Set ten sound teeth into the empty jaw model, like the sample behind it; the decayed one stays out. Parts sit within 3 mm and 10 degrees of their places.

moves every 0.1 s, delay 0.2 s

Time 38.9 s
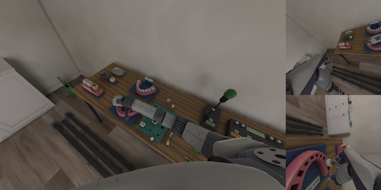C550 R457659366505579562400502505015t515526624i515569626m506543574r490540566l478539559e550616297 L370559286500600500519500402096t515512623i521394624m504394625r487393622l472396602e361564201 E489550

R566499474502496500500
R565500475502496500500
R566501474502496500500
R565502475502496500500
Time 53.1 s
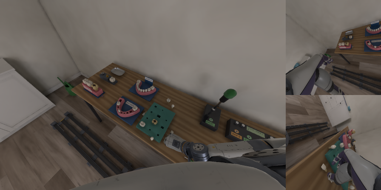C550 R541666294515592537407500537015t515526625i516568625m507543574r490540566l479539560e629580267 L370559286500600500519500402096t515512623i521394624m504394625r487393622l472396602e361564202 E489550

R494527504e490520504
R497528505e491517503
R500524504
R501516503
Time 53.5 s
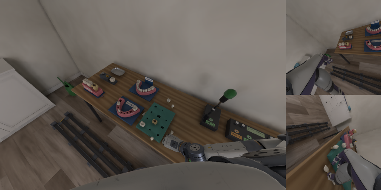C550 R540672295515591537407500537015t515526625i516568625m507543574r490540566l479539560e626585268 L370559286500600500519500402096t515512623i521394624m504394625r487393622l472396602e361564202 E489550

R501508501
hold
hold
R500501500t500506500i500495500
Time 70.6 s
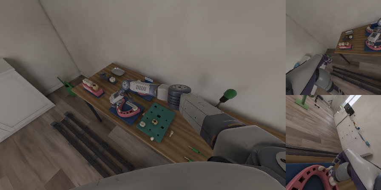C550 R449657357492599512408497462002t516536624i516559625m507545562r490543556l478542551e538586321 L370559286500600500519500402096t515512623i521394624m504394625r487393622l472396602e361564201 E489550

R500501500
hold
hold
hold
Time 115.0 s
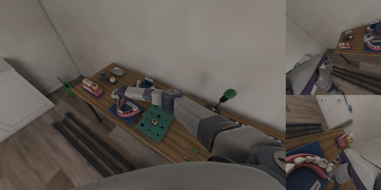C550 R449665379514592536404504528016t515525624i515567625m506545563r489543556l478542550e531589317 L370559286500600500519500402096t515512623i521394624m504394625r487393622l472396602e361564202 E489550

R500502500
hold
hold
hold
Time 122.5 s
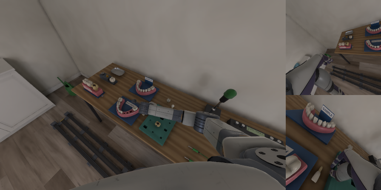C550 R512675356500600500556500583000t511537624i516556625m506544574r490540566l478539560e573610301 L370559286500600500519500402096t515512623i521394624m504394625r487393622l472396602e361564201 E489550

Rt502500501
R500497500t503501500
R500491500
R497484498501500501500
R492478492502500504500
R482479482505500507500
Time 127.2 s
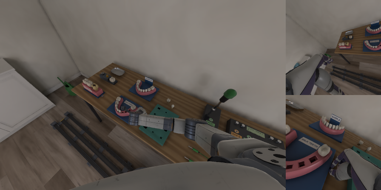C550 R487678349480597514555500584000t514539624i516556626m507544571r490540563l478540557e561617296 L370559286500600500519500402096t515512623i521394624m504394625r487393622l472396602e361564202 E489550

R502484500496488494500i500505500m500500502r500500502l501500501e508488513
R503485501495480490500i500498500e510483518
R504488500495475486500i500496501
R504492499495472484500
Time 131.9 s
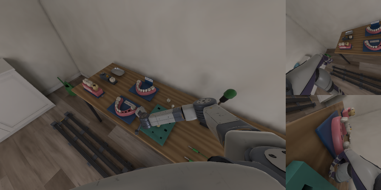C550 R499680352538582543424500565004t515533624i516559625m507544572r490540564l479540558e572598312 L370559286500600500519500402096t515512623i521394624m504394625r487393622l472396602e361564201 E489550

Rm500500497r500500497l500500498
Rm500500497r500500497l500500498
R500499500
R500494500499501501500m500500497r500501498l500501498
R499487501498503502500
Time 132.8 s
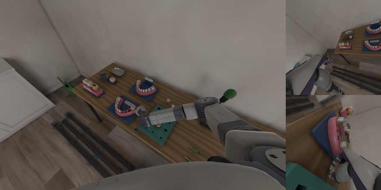C550 R499676352538584539428500569004t515532624i516559625m507544565r490541558l479541553e573597313 L370559286500600500519500402096t515512623i521394624m504394625r487393622l472396602e361564202 E489550

R485477502491529517500e491504500
R485480502492529518500e490507498
R484484501494528518500e490510496
R485485501495528519500e491511494
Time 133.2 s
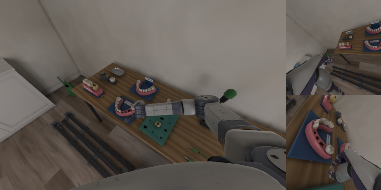C550 R494664353529595515457499590004t515532624i516559625m507544565r490542557l478541552e571596314 L370559286500600500519500402096t515512623i521394624m504394625r487393622l472396602e361564202 E489550

R485487500497529519500e490513493
R485489499499529519500e489514491
R484491499502528519500e488516490
R484492499503528519500
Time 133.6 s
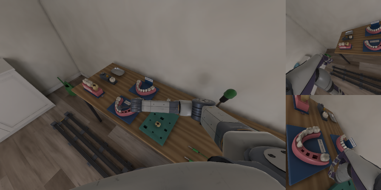C550 R487658352507600500493500600004t515532624i516559625m507544565r490542557l478541552e567600312 L370559286500600500519500402096t515512623i521394624m504394625r487393622l472396602e361564201 E489550

R483494498505528518500
R483494497506529518500
R483496497509529517500
R483497496510529517500e476518484
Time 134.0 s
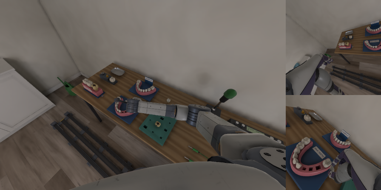C550 R480655352482598506531500595004t515532624i516559625m507544565r490542557l478541552e562606307 L370559286500600500519500402096t515512623i521394624m504394625r487393622l472396602e361564202 E489550

R483499496512528516500t501508498r500501500e472516484
R483499496513529515500t501507498e468515482
R483501496515529513500e463514480
R483502496516529511500e458511480
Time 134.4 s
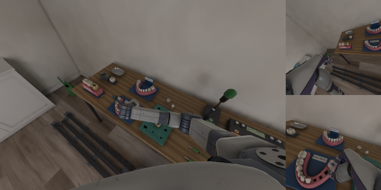C550 R473653352467590528564500577004t515532624i516559625m507544565r490542557l478541552e553613301 L370559286500600500519500402096t515512623i521394624m504394625r487393622l472396602e361564202 E489550

R483505496517528509500e456506482
R485508495516526508500e457498489
R490510497512519506500e468494496
R496509499508511503500e481494500
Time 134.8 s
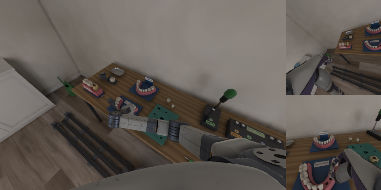C550 R466654351470576557588500547004t515533624i516559625m507544565r490542557l478541552e538618294 L370559286500600500519500402096t515512623i521394624m504394625r487393622l472396602e361564202 E489550

R499507500503505501500e491496502
R500504500e496497503
R500502500500501501500e499497503
Re500499501
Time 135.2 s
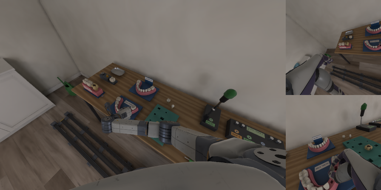C550 R464657351478567571595499530004t515533624i516559625m507544565r490542557l478541552e529616293 L370559286500600500519500402096t515512623i521394624m504394625r487393622l472396602e361564201 E489550

hold
hold
hold
R500502500499501499500
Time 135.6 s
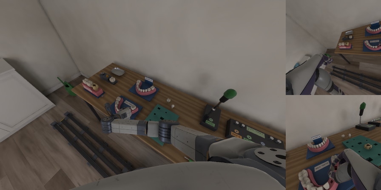C550 R464657351478567571596500529004t515533624i516559625m507544565r490542557l478541552e529615293 L370559286500600500519500402096t515512623i521394624m504394625r487393622l472396602e361564202 E489550

R500505500
R500508500
R500509500
R500510500
R500511500
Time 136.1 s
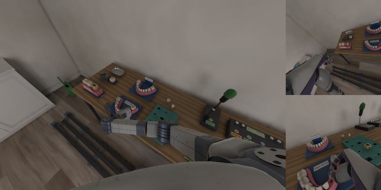C550 R464659351479568571596500528004t515533624i516559625m507544565r490542557l478541552e528615293 L370559286500600500519500402096t515512623i521394624m504394625r487393622l472396602e361564202 E489550

R500511500
R500511500
R500509500
R500508500
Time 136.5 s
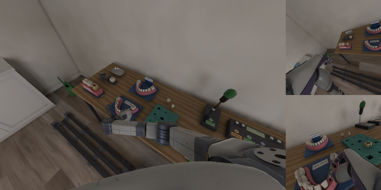C550 R464663351480568571596500528004t515533624i516559625m507544565r490542557l478541552e527616291 L370559286500600500519500402096t515512623i521394624m504394625r487393622l472396602e361564201 E489550

R500504500
R500503500
hold
hold
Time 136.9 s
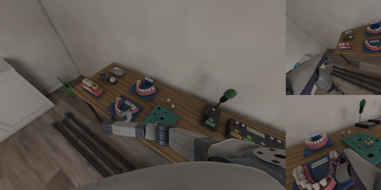C550 R464666351479568571596500528004t515533624i516559625m507544565r490542557l478541552e526616290 L370559286500600500519500402096t515512623i521394624m504394625r487393622l472396602e361564201 E489550

hold
Rt501505499i500496499
Rt500502500i500499500
Rt500499500i500501500
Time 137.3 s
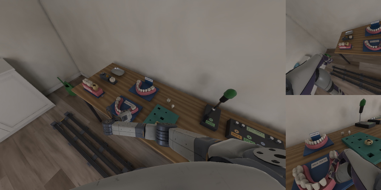C550 R464666351479568571596500528004t515533624i516559625m507544565r490542557l478541552e526616290 L370559286500600500519500402096t515512623i521394624m504394625r487393622l472396602e361564201 E489550

Rt500497500i500503500
Rt500496500i500504500
Ri500503500
Ri500503500m500500502r500500502l500499502
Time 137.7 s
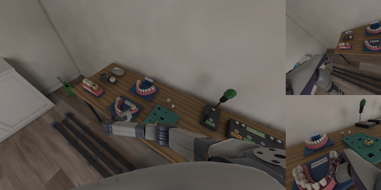C550 R464666351479568571596500528008t515531624i516562625m507544565r490542557l478541552e526616290 L370559286500600500519500402096t515512623i521394624m504394625r487393622l472396602e361564201 E489550

Rm500499505r500500504l500498504
Rt500499500m500500504r500500504l500500504
Rr500498506l500500503
Rm499500502r500498504l500500502
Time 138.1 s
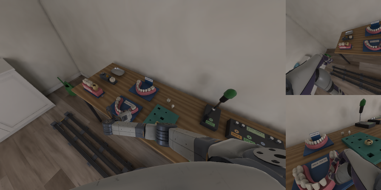C550 R464666351479568571596500528011t515528624i516565625m507543568r490542560l478540555e526616290 L370559286500600500519500402096t515512623i521394624m504394625r487393622l472396602e361564202 E489550

Ri499501500r500498503
Rm500500502r500500502l501500501
Rm500500502l501500501
Rm500500502r500500501
Rm500500502l500499501
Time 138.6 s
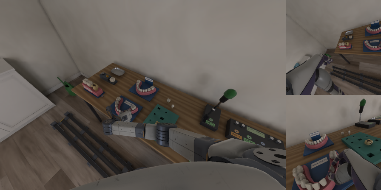C550 R464666351479568571596500528013t515528624i515567626m507543571r490540566l478540558e526616290 L370559286500600500519500402096t515512623i521394624m504394625r487393622l472396602e361564202 E489550

R500497500t500499500m500500502
R500491500
R501488501498495499500l501500501
R502489502494485498500
R503491503490475496500e541503513
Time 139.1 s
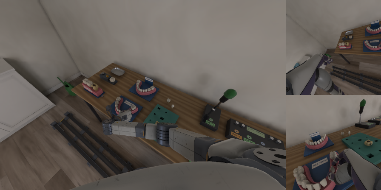C550 R464664351479568571596500529013t515527624i515567626m506543574r490540566l478539559e526616290 L370559286500600500519500402096t515512623i521394624m504394625r487393622l472396602e361564202 E489550

R504491503489470495500
R504491504489469493500
R503491504490469492500
R501491505490468491500
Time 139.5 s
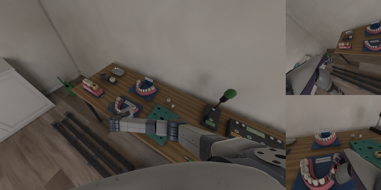C550 R464661351463577552582500557013t515527624i515567626m506543574r490540566l479539559e539617295 L370559286500600500519500402096t515512623i521394624m504394625r487393622l472396602e361564201 E489550

R501491504491468490500e531480523
R501491504492468489500e526477524
R501491504494469488500e522475523
R501492504495468488500e518476521
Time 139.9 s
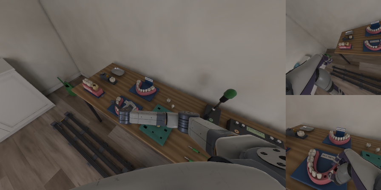C550 R465658352458587525552501586013t515527624i515567626m506543574r490540566l479539559e553612303 L370559286500600500519500402096t515512623i521394624m504394625r487393622l472396602e361564202 E489550

R500492504496468487500e514475520
R500493503497469487500e511475519
R499493502499469487500e507475517
R500495502500472488500e504478514
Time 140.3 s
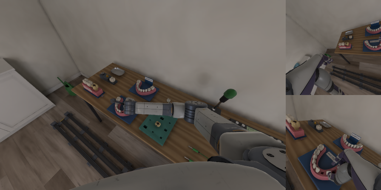C550 R465655352467594503512501599013t515527624i515567626m506543574r490540566l479539559e560602311 L370559286500600500519500402096t515512623i521394624m504394625r487393622l472396602e361564202 E489550

R500497502501477490500e502481511
R500499501501485494500
R499499500500491497500
hold
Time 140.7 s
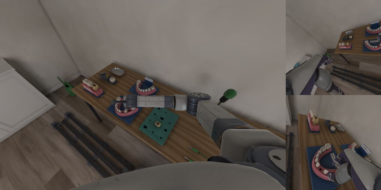C550 R466654353482598494478502598013t515527624i515567626m506543574r490540566l479539559e562594317 L370559286500600500519500402096t515512623i521394624m504394625r487393622l472396602e361564201 E489550

hold
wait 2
R498510499502499499500
R496520498503498499500
R495528497503498499500
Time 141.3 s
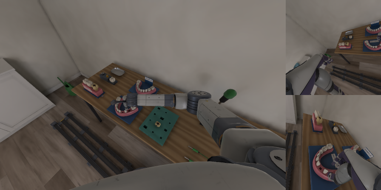C550 R466654353484599493473502596013t515527624i515567626m506543574r490540566l479539559e562592318 L370559286500600500519500402096t515512623i521394624m504394625r487393622l472396602e361564201 E489550

R496527498503499500500
R498523499
R499517500
R500509500
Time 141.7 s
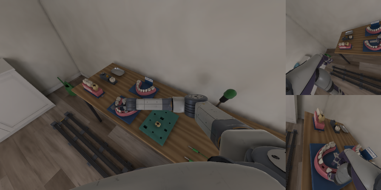C550 R464663352485599496471499596013t515527624i515567626m506543574r490540566l479539559e559597315 L370559286500600500519500402096t515512623i521394624m504394625r487393622l472396602e361564201 E489550

hold
hold
Rt500505500i501494500
hold
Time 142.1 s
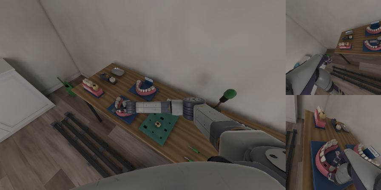C550 R464667352485599497471498596013t515527624i515567626m506543574r490540566l479539559e558599314 L370559286500600500519500402096t515512623i521394624m504394625r487393622l472396602e361564201 E489550

hold
Rt500504500i500494500
Rt500504500i500495500
Rt500504500i500498500
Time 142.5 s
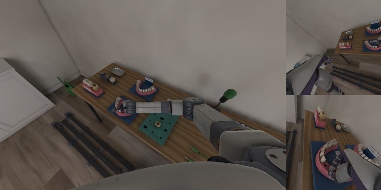C550 R464667352485599497471498596006t515531624i516561626m506543574r490540566l479539559e558599314 L370559286500600500519500402096t515512623i521394624m504394625r487393622l472396602e361564201 E489550

Rt499500500i500498499
Rt500505498i501491497r500500499
Rt501511496i502485495m500500497r500500497l500500497
Rt502516495i503482494
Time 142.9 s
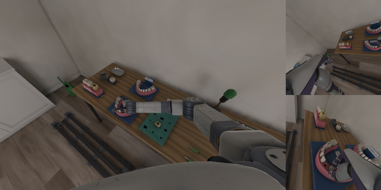C550 R464667352485599497471498596003t515533625i516560626m506543574r490540566l479539559e558599314 L370559286500600500519500402096t515512623i521394624m504394625r487393622l472396602e361564201 E489550

Rm500500497r500500497
Rm500500497r500500497l501501498
Rm500500497l501501498
Rm500500497r500500497l501501498
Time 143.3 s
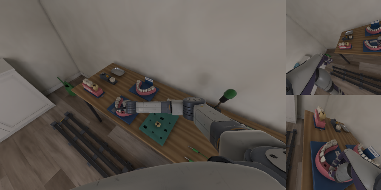C550 R464667352485599497471498596001t515535624i516558626m507543571r490540563l479540557e558599314 L370559286500600500519500402096t515512623i521394624m504394625r487393622l472396602e361564201 E489550

Rm500500497r500500497l500500498
hold
R500498500m500500497r500501497l500500498e500496503
R500493500
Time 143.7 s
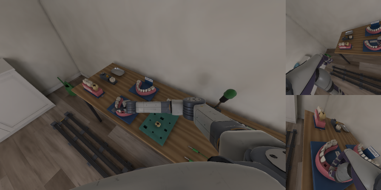C550 R464667352485599497471498596001t515535624i516558626m507544567r490540560l479540554e558599314 L370559286500600500519500402096t515512623i521394624m504394625r487393622l472396602e361564201 E489550

R499486500
R498480500500502500500m500501498r500501499l500501499
R493477499499509500500
R485477498499518500500
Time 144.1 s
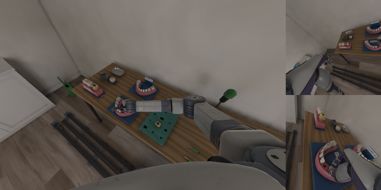C550 R464663352485599497471498596001t515534624i516557626m507544565r490541557l479541552e559597315 L370559286500600500519500402096t515512623i521394624m504394625r487393622l472396602e361564201 E489550

R482485497499521500500t502515495m500501499r499501499l500501499
R487497498500515500500e476504498
R495505499500508499500
R499505500
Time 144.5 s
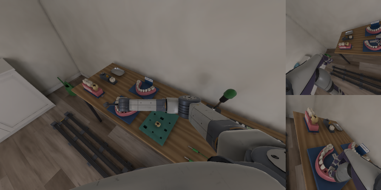C550 R459656351485599499492499600002t515534624i516557626m507545563r490542556l478542551e552597315 L370559286500600500519500402096t515512623i521394624m504394625r487393622l472396602e361564201 E489550

R500502500500501500500
R500501500
hold
hold
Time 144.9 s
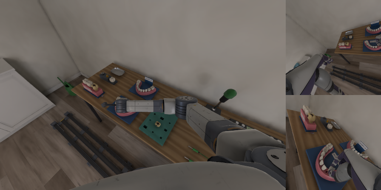C550 R458658351485599500496499600002t515534624i516557626m507546563r490542556l478542551e548598315 L370559286500600500519500402096t515512623i521394624m504394625r487393622l472396602e361564201 E489550

hold
hold
R501503501499501500500
R501505501499502499500
R500507501499502499500
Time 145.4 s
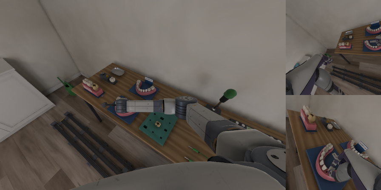C550 R458658351485599500496499600002t515534624i516557626m507546563r490542556l478542551e549598315 L370559286500600500519500402096t515512623i521394624m504394625r487393622l472396602e361564201 E489550

R500508500
R500510500
R500511500
R500511500
